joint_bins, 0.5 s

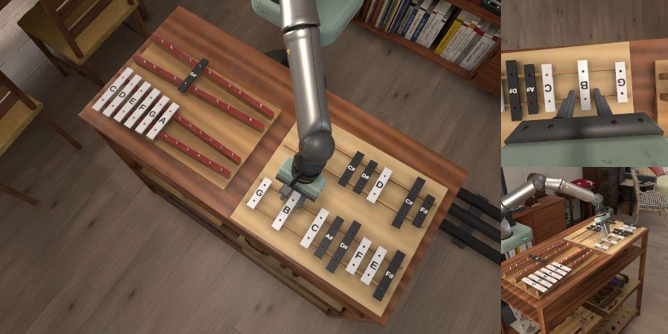R joints -31 53 14 65 -30 50 52, 636 413 932, 34 2 -94, 4 -100 0, 35. Torso joints 521. Base. Camera 900 503 1942, -26 -21 -94, -59 81 -2

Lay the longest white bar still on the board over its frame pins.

128 130 128 126 128 127 128 81 128 128 128 128
